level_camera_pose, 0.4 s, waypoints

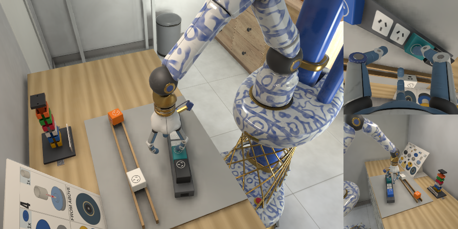R -13 683 549, 2 100 -1, 12 -1 -99, 64, tips 0 -41 146, 34 19 145, -35 20 147. Base. Camera 768, 0 71 71, 100 0 0
R497671387502600499512499401064t500500500i500500500m500500500 B500500500

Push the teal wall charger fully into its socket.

R495667385501600500506500400065t500501500i503503503m501500500
